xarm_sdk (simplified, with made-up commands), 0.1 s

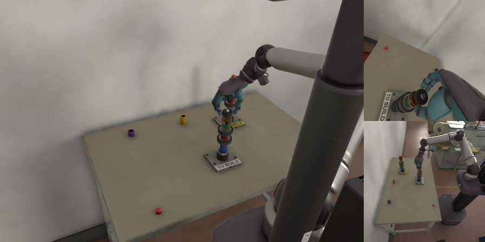R 565 -94 1000, 1 -1 -100, 34 94 0, 40, tips 15 19 124, 24 74 125, 6 74 125, -10 40 66, -21 39 59. Camera -259 401 1605, 77 -29 -57, -35 -94 1
arm.set_servo_cartesian([565.1, -94.4, 999.6, -179.7, 0.4, 160.0])
arm.set_gripper_position(351)
arm.move_thumb(15.3, 19.3, 124.2)
arm.move_index(23.6, 73.9, 125.1)
arm.move_middle(5.9, 74.1, 125.1)
arm.move_ring(-9.7, 40.4, 65.8)
arm.move_little(-21.1, 39.4, 59.5)

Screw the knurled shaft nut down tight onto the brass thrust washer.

arm.set_servo_cartesian([564.2, -94.4, 996.7, -180.2, 0.0, 198.5])
arm.set_gripper_position(226)
arm.move_thumb(15.3, 30.3, 124.2)
arm.move_index(23.6, 63.9, 125.1)
arm.move_middle(5.9, 64.1, 125.1)
arm.move_ring(-9.7, 40.4, 65.6)
arm.move_little(-20.9, 39.4, 59.5)
